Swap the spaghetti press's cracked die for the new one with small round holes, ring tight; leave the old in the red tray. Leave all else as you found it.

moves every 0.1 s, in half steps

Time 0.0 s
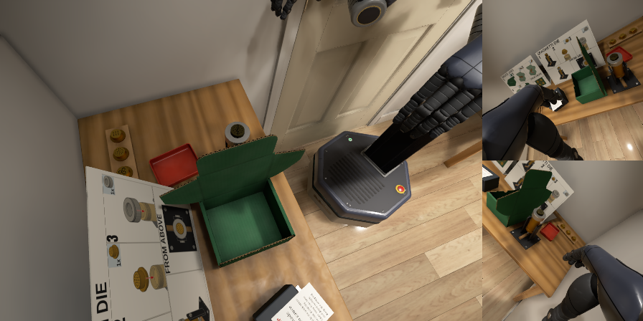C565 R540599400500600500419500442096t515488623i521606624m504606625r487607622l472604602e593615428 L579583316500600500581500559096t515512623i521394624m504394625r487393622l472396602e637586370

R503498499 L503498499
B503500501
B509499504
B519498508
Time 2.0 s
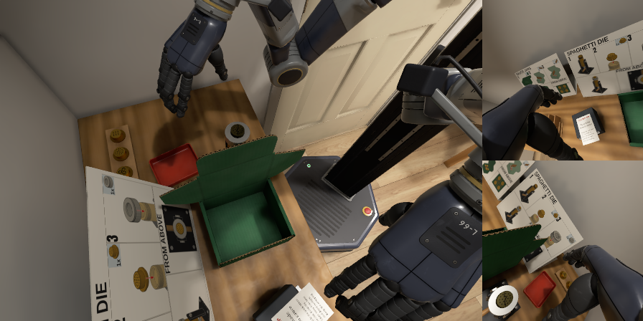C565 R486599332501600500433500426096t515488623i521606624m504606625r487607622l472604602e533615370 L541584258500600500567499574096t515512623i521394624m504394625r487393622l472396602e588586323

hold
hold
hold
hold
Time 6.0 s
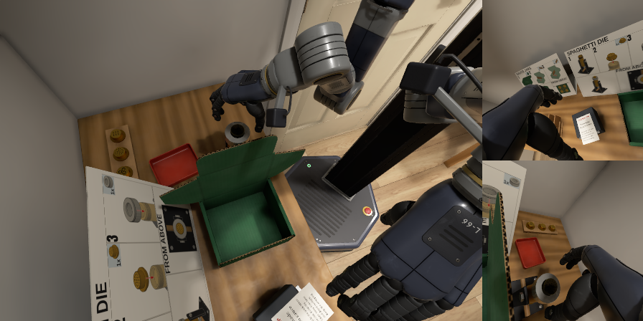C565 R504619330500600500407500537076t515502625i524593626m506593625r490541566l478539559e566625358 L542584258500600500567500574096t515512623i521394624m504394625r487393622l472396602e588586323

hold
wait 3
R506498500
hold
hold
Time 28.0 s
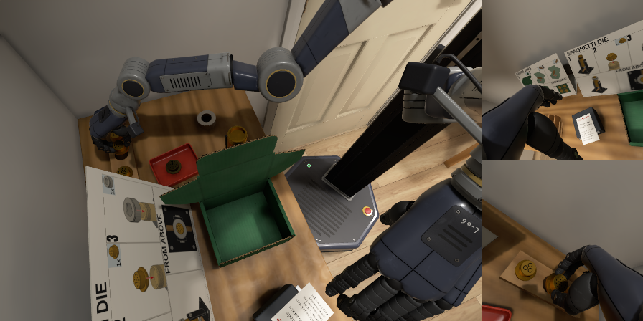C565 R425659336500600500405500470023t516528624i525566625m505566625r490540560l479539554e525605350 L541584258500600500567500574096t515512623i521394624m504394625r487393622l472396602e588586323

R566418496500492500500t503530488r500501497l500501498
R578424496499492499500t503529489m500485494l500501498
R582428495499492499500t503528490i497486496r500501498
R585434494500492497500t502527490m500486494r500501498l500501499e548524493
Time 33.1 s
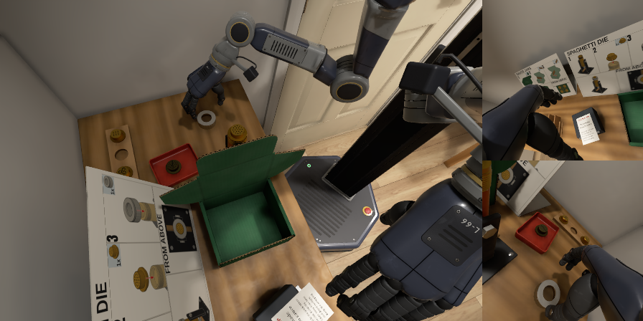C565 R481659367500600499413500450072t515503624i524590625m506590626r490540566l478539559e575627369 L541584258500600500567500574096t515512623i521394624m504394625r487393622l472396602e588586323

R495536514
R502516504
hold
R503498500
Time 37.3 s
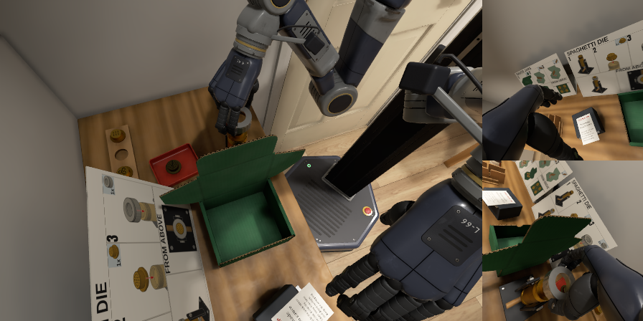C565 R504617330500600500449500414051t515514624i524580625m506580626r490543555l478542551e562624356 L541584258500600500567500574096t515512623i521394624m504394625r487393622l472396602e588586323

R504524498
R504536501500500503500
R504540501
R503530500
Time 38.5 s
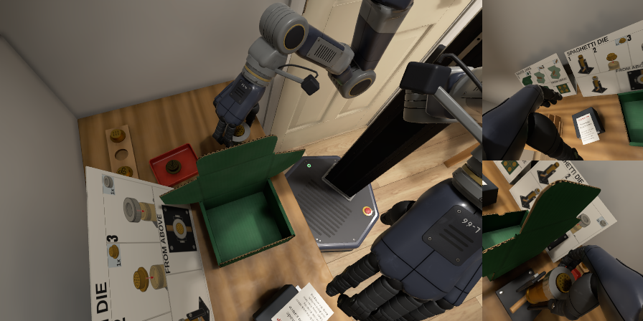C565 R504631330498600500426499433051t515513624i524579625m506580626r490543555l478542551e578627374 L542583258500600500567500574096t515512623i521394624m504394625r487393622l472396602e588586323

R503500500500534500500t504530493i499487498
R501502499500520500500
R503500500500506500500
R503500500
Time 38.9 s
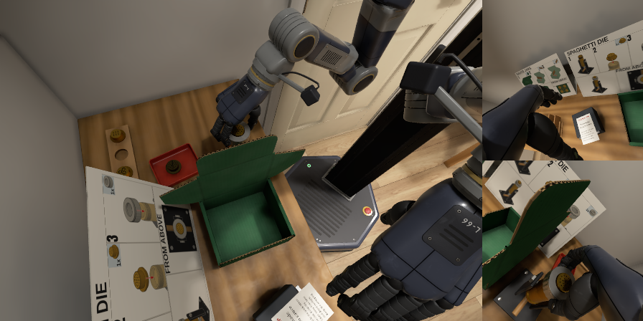C565 R504631330499600501416499446051t515514624i524579625m506580626r490543555l478542551e578627375 L542584258500600500567500574096t515512623i521394624m504394625r487393622l472396602e588586323

hold
R503502494t503523496i499490498m499489497
R498500470t501508499i499497499m500496499
R490500444499500499500t500499500i500501500m500501500
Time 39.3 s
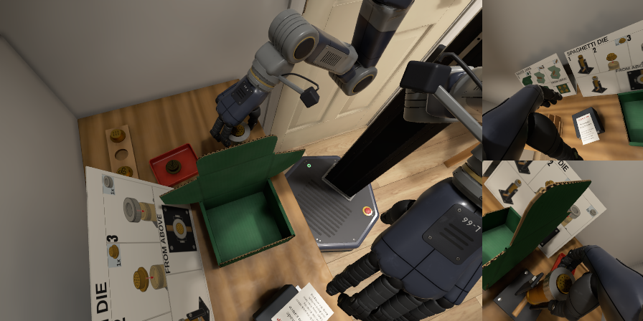C565 R504631328499600501416500446052t513510624i524576625m505578625r490543555l478542551e577627374 L542583259500600500567500574096t515512623i521394624m504394625r487393622l472396602e588586323

R471498434t502501500i501506501m501505501
R450500448t499504500i501507501m500507501
R439500481t496505500i500506500m500506500
R435500516t493497500i500510500m500510500r500498504l500499504
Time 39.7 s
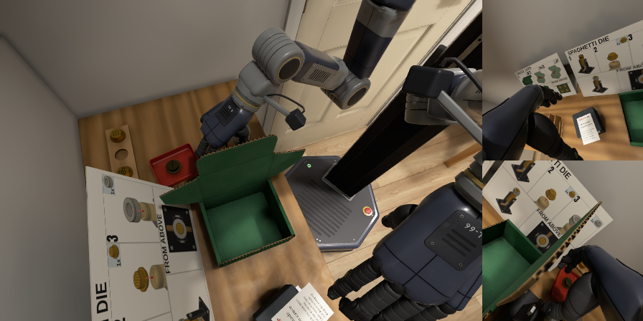C565 R495631317500600500416500446061t522507624i525583625m506583626r490543555l478542551e570626363 L542584257500600500567499574096t515512623i521394624m504394625r487393622l472396602e588586323

R453500547t491494500i499508500m500507500l500499503
R478500564t489491500r500498507l501498506
R512502566t488486499l501499503
R545502551t493482499r500500502l500500503
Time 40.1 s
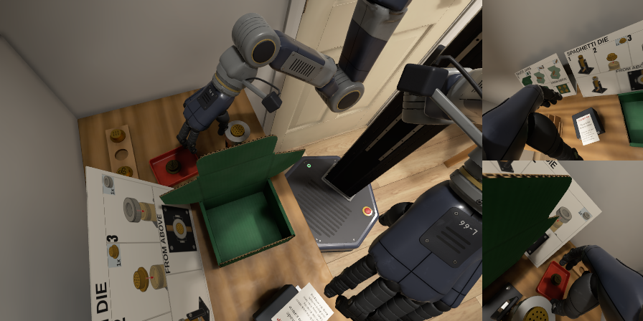C565 R488631327500600500416500446063t509513625i524591626m506590626r490541562l478540556e568626362 L541584258500600500567500574096t515512623i521394624m504394625r487393622l472396602e588586323

R560502518t500482498r500500502l500500502
R558500485t504488499r500500502
R544500462t507495500
R525500452t508501501r500500502l501500501
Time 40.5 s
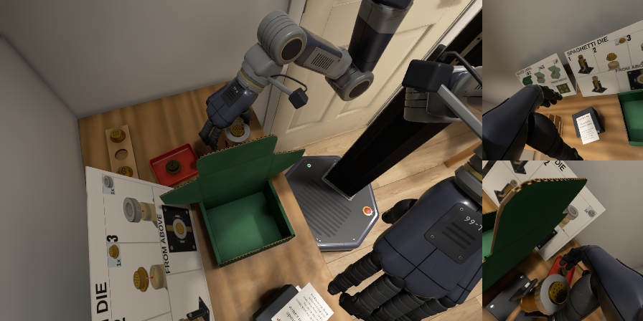C565 R500631327499600500416500446083t508492623i524591626m506590626r490541564l478540558e575627371 L542583259500600500567500574096t515512623i521394624m504394625r487393622l472396602e588586323

R498500449t508505501
R474500451t506509501
R452500472500500500500t501511501r500499501l500499501
R442500500t496511501
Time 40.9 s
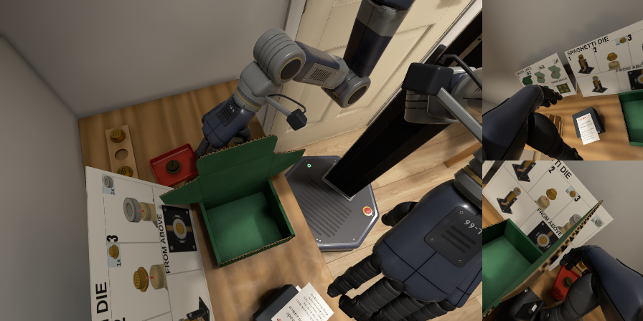C565 R496632317500600500416500446078t523497624i524591626m506590626r490541566l479539559e570626364 L542584258500600500567500574096t515512623i521394624m504394625r487393622l472396602e588586323

R449498534t493509500
R466500559t491505500
R498504569t489498500
R527504564t488489500
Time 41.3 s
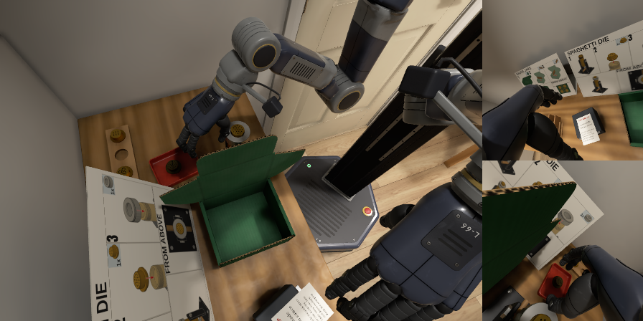C565 R488631325499600500416499446056t517520624i524591626m506590626r490540566l478539560e567626362 L541584258500600500567499574096t515512623i521394624m504394625r487393622l472396602e588586323

R552506538t492482500
R564504505t499480499
R557500474t505486499
R538500453t508493500
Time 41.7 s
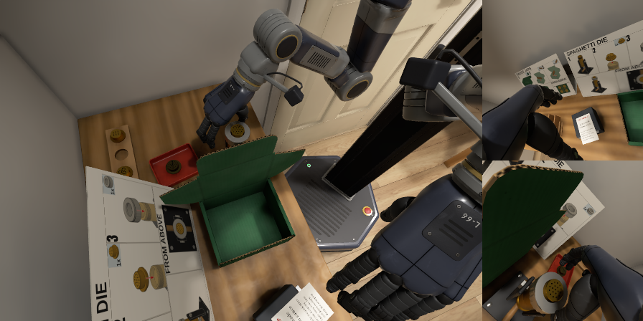C565 R499632329500600500416500446077t504498622i524591626m506590626r490540566l478539560e575627371 L542583259500600500568500574096t515512623i521394624m504394625r487393622l472396602e588586323

R512500443t511498501
R487500441t511504502
R459500456t506509502
R441498481t501510501
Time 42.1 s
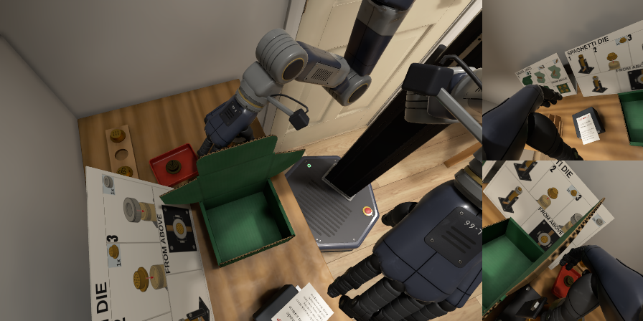C565 R497632317500600500416500446081t521494623i524591626m506590626r490540566l478539560e571626365 L542584258500600500567500574096t515512623i521394624m504394625r487393622l472396602e588586323

R440498517t497510501
R451498550t494508500
R480500571t492503500
R514504576t490496499
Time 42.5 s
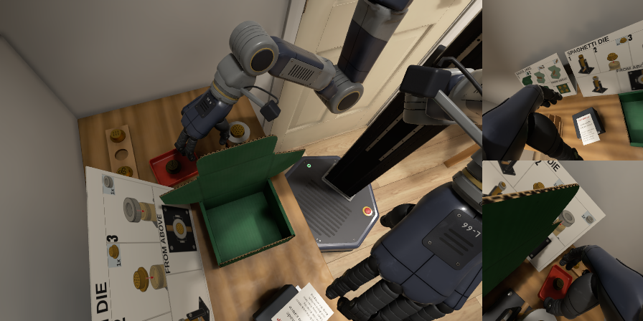C565 R486632323500600500416500446061t520515624i524591625m506590626r490540566l478539560e566625361 L541584258500600500567500574096t515512623i521394624m504394625r487393622l472396602e588586323

R548506556t492489499
R570504527t497486500
R569500488t501488500
R552498459t504492500
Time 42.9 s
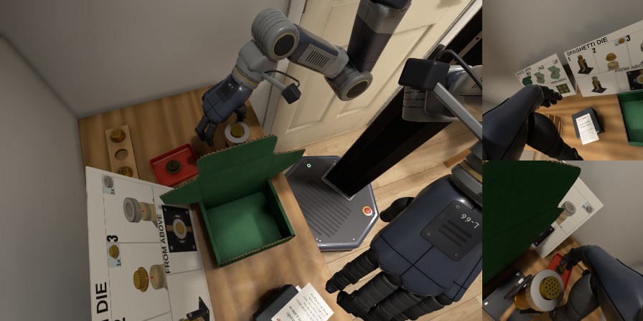C565 R498632330500600500416500446074t508501623i524591625m506590626r490540566l479539560e576627371 L542583259500600500568500574096t515512623i521394624m504394625r487393622l472396602e588586323

R526500440t507497500
R502500433t507501501
R469498446t506505501
R442498468t502507501
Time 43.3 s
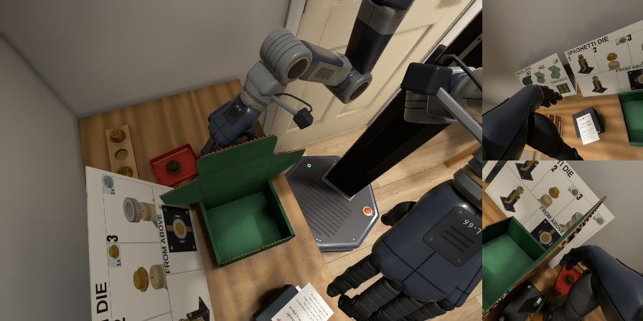C565 R499633317500600500416500446080t518496624i524591626m506590626r490540566l479539560e572627367 L542584258500600500567500574096t515512623i521394624m504394625r487393622l472396602e588586323

R436498503t499508501
R442498536t496508500
R464498565
R494500579t490499500
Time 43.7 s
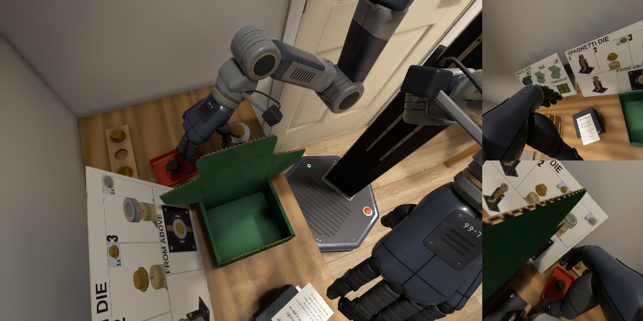C565 R487632321500600500416500446063t523513624i524591625m506590626r490540566l479539560e566625361 L542584258500600500567500574096t515512623i521394624m504394625r487393622l472396602e588586323

R532502571t488492500
R564504552t492500500i500496500m500496500
R584502516t502502500i500488500m500488500
R589502493
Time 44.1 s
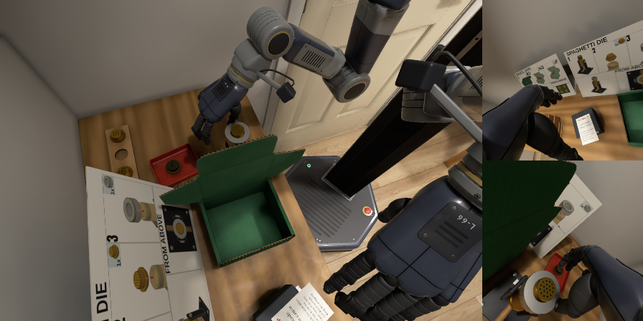C565 R496632332500600500416500446052t506519623i524586626m506586626r490540566l479539560e575627371 L541583259501600500568500574096t515512623i521394624m504394625r487393622l472396602e588586323

R559498484i500489500m500488500
R522498485t510504500i500502500m500501499
R505500491t505518497i499493499m500495498r500501498l500501498
Rt504532492i499488498m501489496r500500497l501500497
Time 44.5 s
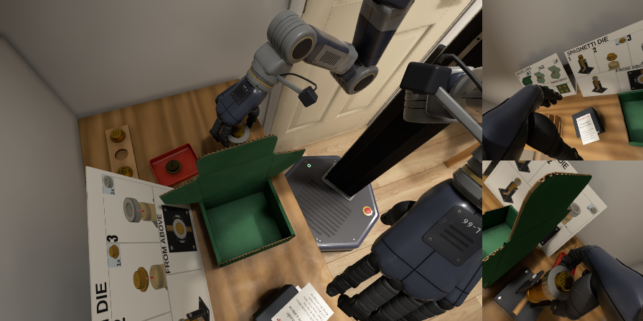C565 R504633330500600501416500446052t510514624i524582626m506581625r490540566l478539559e579626376 L541584258500600500567500574096t515512623i521394624m504394625r487393622l472396602e588586323

R504498498499502499500t505538490i499485498m500485496l501501497
R503498497499514501500r500500497l501501497
R501498496499526501500t506537490i499485498m500484496r500500497
R503498497500532500500l500500498
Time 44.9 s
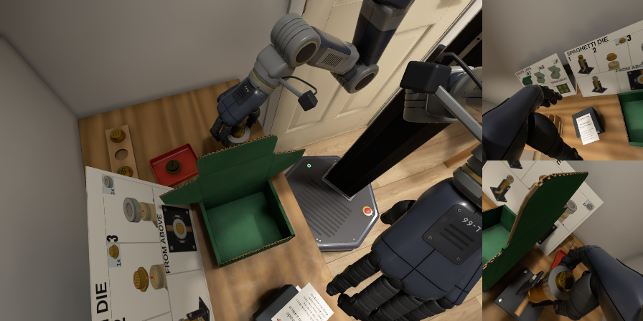C565 R504633330500600500411500455049t505516623i525580625m506581625r490540562l479540556e579626377 L542583258500600500567500574096t515512623i521394624m504394625r487393622l472396602e588586323

R501498499500536500500t510535491i498487498m500485496r500500497l500500498
R500498500500538500500t512532493i497489499l500500498
R500498500500538500500t515529494i497490499m499487497r500501497l500501498
R501498499500536500500t517527495i497491499m499488498l500501498
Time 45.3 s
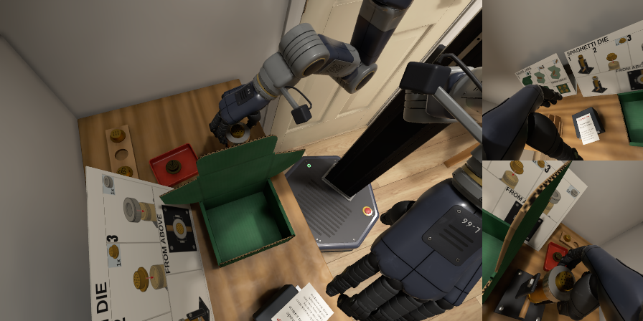C565 R504633330500600500402500480047t500518623i525580625m507580625r490540559l479540553e578626377 L541583258500600500567500574096t515512623i521394624m504394625r487393622l472396602e588586323

R504496496500532500500t518524496m499491498r500501498l500501498
R504496493500518500500t518522497i498492499m499492499
Rt519519498m500494499r500501499l500501499
Rt519518498i497492499m500495499
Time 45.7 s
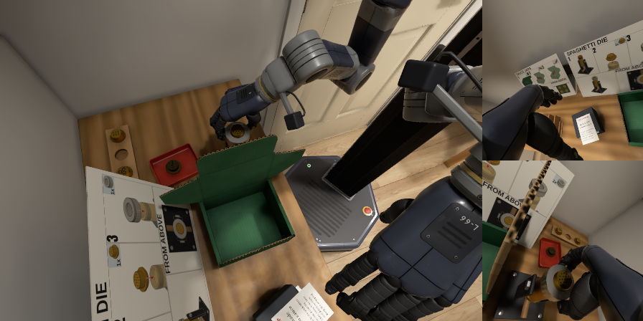C565 R504633331500600501400500494045t501519622i525581625m506578625r490541557l478541551e577627375 L541583259500600500568500574096t515512623i521394624m504394625r487393622l472396602e588586323

R504496490499502501500t520517498r499501499
Rt520516498i497493499r499501499
R504496490t521517498
Rt513514499i499494499m500496499
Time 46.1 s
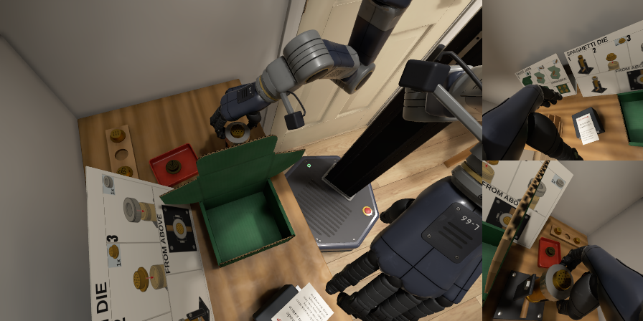C565 R504633332499600501400500494045t502519623i523581625m506578624r490542556l478542551e577627376 L541583259500600500567500574096t515512623i521394624m504394625r487393622l472396602e588586323

R504494487t505504500i500498500m500499500
R504492487t499499500i500501500m500501500
R504480487t500498500i500502500m500502500
R504464493500498500500t501497500i500503500m500503500
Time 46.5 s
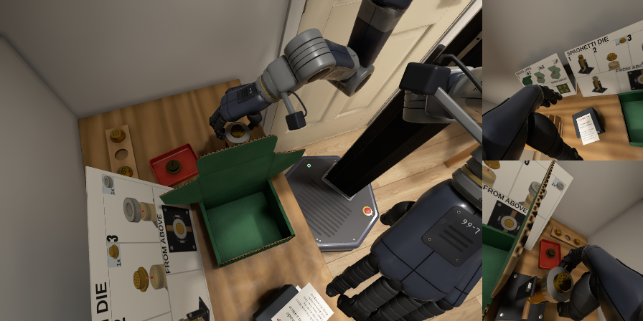C565 R504630330499600500400499494052t500515623i523583625m506582625r490542556l478542551e576627374 L542584258500600500567500574096t515512623i521394624m504394625r487393622l472396602e588586323

R504446504500488500500t502498500i500504500m500503500
R503434520500476500500t508488501i500509500m500509500r500500503l501498503
R506436544500468500500t510490501i500505500m500507500r500499504l500499503
R508444565500464500500t511492501i500501500m500504500r500498507l501498505
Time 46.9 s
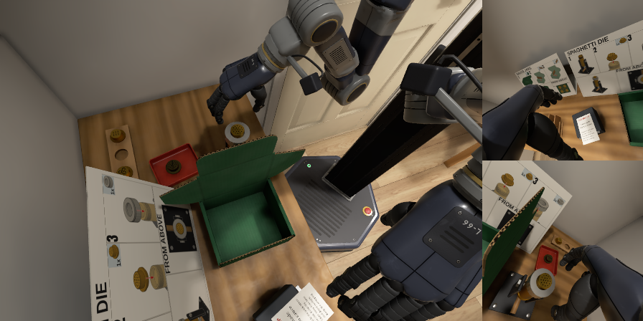C565 R504617336499600500403499475069t508506624i523590625m506589625r490542559l478541554e572627367 L542584258500600500567500574096t515512623i521394624m504394625r487393622l472396602e588586323

R509456575501466499500t507498501l500499503
R509466572501468499500t504500500r500500504l500500502
R507478554500474500500t502501500r500500502l500500502
R505488535500484500500t502501500r500500502e477496498
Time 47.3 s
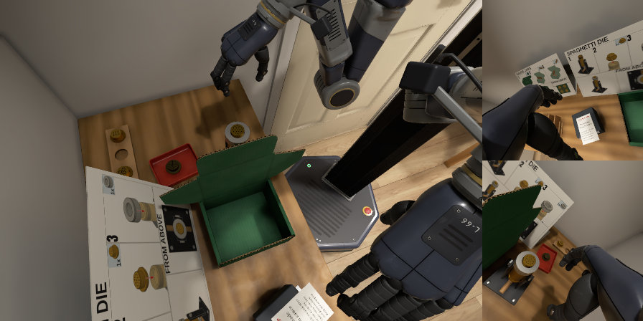C565 R506611350500600500411499455068t514505624i523588625m506589625r490541564l478540557e565626363 L541584258500600500567500574096t515512623i521394624m504394625r487393622l472396602e588586323

R505494518e489498506
R503498506501498501500r500500502l501500502e496500504
Re499502501
hold
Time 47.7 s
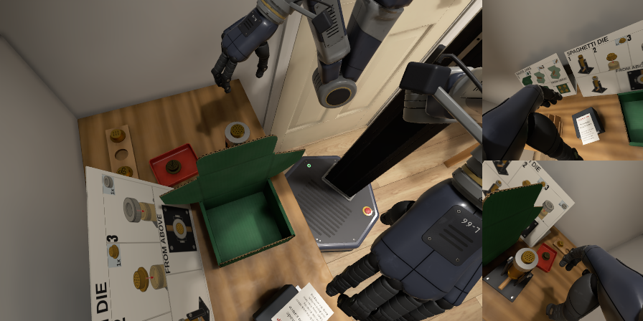C565 R506610351499600500412499453068t515506624i523588625m506589625r490541566l479540559e564626364 L542584258500600500567500574096t515512623i521394624m504394625r487393622l472396602e588586323

R503498500l500499501
hold
hold
hold
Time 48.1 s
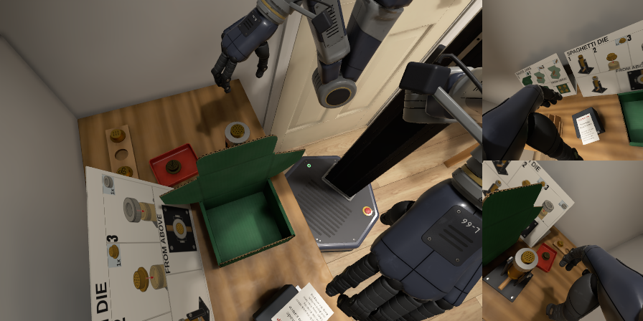C565 R506610351499600500412499453068t515506624i523588625m506589625r490541566l478539560e564626364 L541584258500600500567500574096t515512623i521394624m504394625r487393622l472396602e588586323

hold
hold
hold
hold
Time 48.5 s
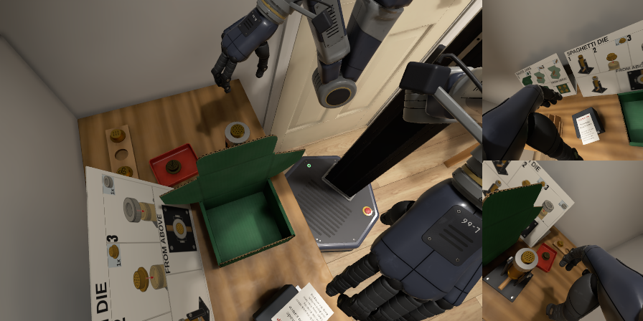C565 R506610351499600500412499453068t515506624i523588625m506589625r490541566l478539560e564626364 L542584258500600500567500574096t515512623i521394624m504394625r487393622l472396602e588586323

done
